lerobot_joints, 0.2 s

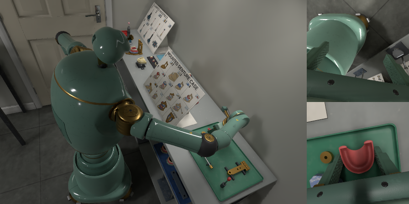R joints 97 56 -96 66 -92 89 -102, 579 -389 878, 4 37 -93, 99 -15 -1, 62. L joints -17 85 -52 125 -155 33 -23, 113 339 650, -8 -26 -96, 96 24 -15, 110. Torso joints 260. Base. Camera -160 -636 1744, 47 51 -72, 81 -58 11
{"right_j1.pos": 96.6, "right_j2.pos": 56.4, "right_j3.pos": -96.2, "right_j4.pos": 66.2, "right_j5.pos": -92.4, "right_j6.pos": 88.7, "right_j7.pos": -102.1, "right_grip.pos": 57, "left_j1.pos": -17.5, "left_j2.pos": 85.5, "left_j3.pos": -51.8, "left_j4.pos": 125.4, "left_j5.pos": -155.5, "left_j6.pos": 32.5, "left_j7.pos": -22.7, "left_grip.pos": 100, "t1.pos": 260.3, "forward.pos": 0.0, "left.pos": 0.0, "turn_left.pos": 0.0}

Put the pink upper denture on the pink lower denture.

{"right_j1.pos": 99.4, "right_j2.pos": 57.1, "right_j3.pos": -96.4, "right_j4.pos": 67.8, "right_j5.pos": -93.9, "right_j6.pos": 91.1, "right_j7.pos": -100.5, "right_grip.pos": 48, "left_j1.pos": -17.5, "left_j2.pos": 85.5, "left_j3.pos": -51.8, "left_j4.pos": 125.4, "left_j5.pos": -155.5, "left_j6.pos": 32.5, "left_j7.pos": -22.7, "left_grip.pos": 100, "t1.pos": 260.3, "forward.pos": -0.1, "left.pos": -0.2, "turn_left.pos": 0.0}
